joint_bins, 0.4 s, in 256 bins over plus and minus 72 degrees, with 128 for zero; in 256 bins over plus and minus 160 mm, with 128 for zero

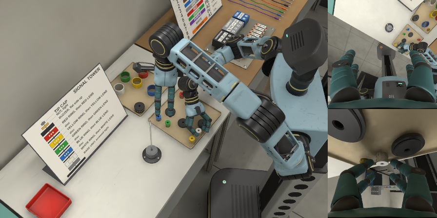R joints 30 49 -54 110 -90 76 16, 330 -85 39, -31 56 -76, -88 -48 0, 34, tips 19 -26 131, 19 25 131, -19 25 130, -19 -25 130. L joints 151 6 -134 55 -26 106 -57, 469 99 515, 0 0 -100, 0 -100 0, 112, tips 19 66 131, 19 -66 131, -19 -66 131, -19 66 131. Torso joints 709. Base. Camera 421 740 1331, 5 -58 -81, -100 -9 0

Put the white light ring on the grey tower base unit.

128 128 128 128 128 128 128 25 128 135 129 128 123 129 128 122 129 128 134 129 128 128 128 128 128 128 128 255 128 128 128 128 128 128 128 128 128 128 128 128 128 128 128 128
